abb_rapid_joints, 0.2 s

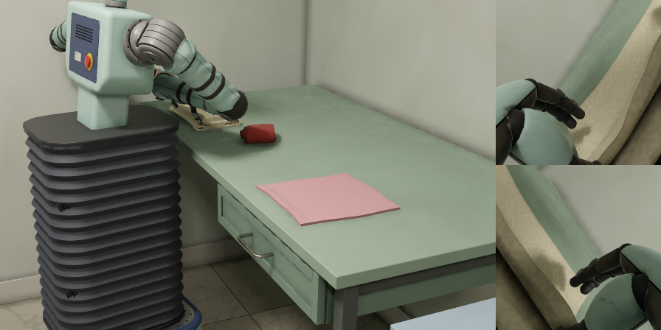R joints 58 9 -84 112 44 -143 143, 368 73 840, 39 -6 -92, 92 12 38, 51, tips 13 7 105, 17 70 108, 3 71 106. L joints -6 77 -22 132 6 -34 71, 398 300 839, 39 -5 -92, -85 37 -38, 53, tips 13 -7 105, 18 -73 106, 4 -72 106. Torso joints 234. Base. Camera -692 -1866 1445, 50 80 -33, 85 -53 0
T_ROB_R: MoveAbsJ [57.5,9.1,-84.4,111.7,44.5,-143.1,143.1], vmax, fine, tool0;
T_ROB_R: g_MoveTo 50.8;
T_ROB_R: Set_thumb [12.9,7.2,105.2];
T_ROB_R: Set_index [17.4,69.7,108.0];
T_ROB_R: Set_middle [3.2,71.4,106.0];
T_ROB_L: MoveAbsJ [-6.3,76.6,-22.3,131.5,6.0,-33.9,70.8], vmax, fine, tool0;
T_ROB_L: g_MoveTo 53.2;
T_ROB_L: Set_thumb [12.6,-6.8,105.1];
T_ROB_L: Set_index [17.9,-72.9,106.0];
T_ROB_L: Set_middle [3.6,-72.2,105.9];
Set_torso [233.7];
Set_base [0.0,0.0,0.0];

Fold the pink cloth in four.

T_ROB_R: MoveAbsJ [57.1,9.0,-84.0,112.2,44.6,-143.9,143.0], vmax, fine, tool0;
T_ROB_R: g_MoveTo 61.8;
T_ROB_R: Set_thumb [12.6,2.1,104.6];
T_ROB_R: Set_index [17.6,76.5,105.9];
T_ROB_R: Set_middle [3.3,76.6,105.0];
T_ROB_L: MoveAbsJ [-6.9,77.0,-21.7,131.9,6.1,-33.8,71.0], vmax, fine, tool0;
T_ROB_L: g_MoveTo 62.6;
T_ROB_L: Set_thumb [12.3,-1.2,104.1];
T_ROB_L: Set_index [18.1,-77.0,105.7];
T_ROB_L: Set_middle [3.7,-76.8,105.5];
Set_base [-0.1,0.0,0.0];
